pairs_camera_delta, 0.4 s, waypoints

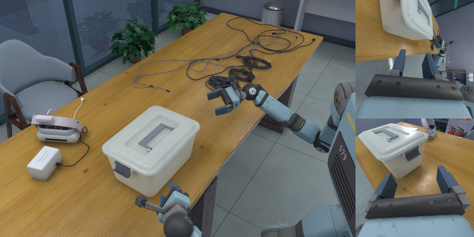R 161 -66 1482, -95 31 -7, -27 -68 68, 94. L -23 231 1029, -14 -30 94, 53 -83 -18, 41. Camera 1056, 0 -78 -62

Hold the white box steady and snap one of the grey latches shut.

R: position x=-42 y=+44 z=+42 rotation rx=-6.2 ry=+10.2 rz=+8.8 | L: position x=-59 y=-3 z=+73 rotation rx=+8.9 ry=+10.4 rz=-22.5
